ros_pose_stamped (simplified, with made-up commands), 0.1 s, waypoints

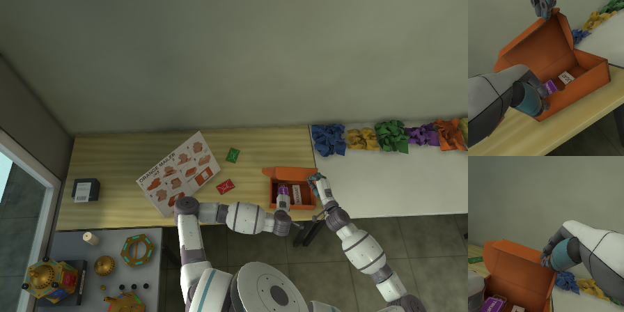R 745 -81 1033, 53 49 -69, 71 18 68, 0, tips 21 52 153, 30 67 154, 6 63 154. L 639 21 867, 21 5 -98, -96 -20 -22, 0, tips 21 -56 151, 30 -73 154, 5 -73 153. Base. Camera -18 67 2578, 45 15 -88, 29 -96 -1
right_pose: {position: {x: 0.7451, y: -0.0813, z: 1.0326}, orientation: {x: 0.512, y: 0.763, z: 0.384, w: 0.091}}
right_gripper: {position: 0.0000}
right_thumb: {thumb_x: 0.0213, thumb_y: 0.0520, thumb_z: 0.1534}
right_index: {index_x: 0.0298, index_y: 0.0665, index_z: 0.1543}
right_middle: {middle_x: 0.0059, middle_y: 0.0629, middle_z: 0.1544}
left_pose: {position: {x: 0.6389, y: 0.0209, z: 0.8672}, orientation: {x: -0.771, y: 0.627, z: -0.068, w: 0.087}}
left_gripper: {position: 0.0000}
left_thumb: {thumb_x: 0.0213, thumb_y: -0.0558, thumb_z: 0.1512}
left_index: {index_x: 0.0295, index_y: -0.0727, index_z: 0.1543}
left_middle: {middle_x: 0.0054, middle_y: -0.0730, middle_z: 0.1534}
base: {forward: 0.0000, left: 0.0000, turn_left: 0.000}

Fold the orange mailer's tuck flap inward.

right_pose: {position: {x: 0.7512, y: -0.0795, z: 1.0050}, orientation: {x: 0.493, y: 0.751, z: 0.422, w: 0.120}}
right_thumb: {thumb_x: 0.0223, thumb_y: 0.0580, thumb_z: 0.1514}
right_index: {index_x: 0.0297, index_y: 0.0627, index_z: 0.1524}
right_middle: {middle_x: 0.0064, middle_y: 0.0602, middle_z: 0.1534}
left_pose: {position: {x: 0.6393, y: 0.0213, z: 0.8586}, orientation: {x: -0.770, y: 0.629, z: -0.064, w: 0.086}}
left_thumb: {thumb_x: 0.0247, thumb_y: -0.0783, thumb_z: 0.1408}
left_index: {index_x: 0.0290, index_y: -0.0540, index_z: 0.1471}
left_middle: {middle_x: 0.0063, middle_y: -0.0660, middle_z: 0.1502}
base: {forward: -0.0003, left: -0.0003, turn_left: 0.000}
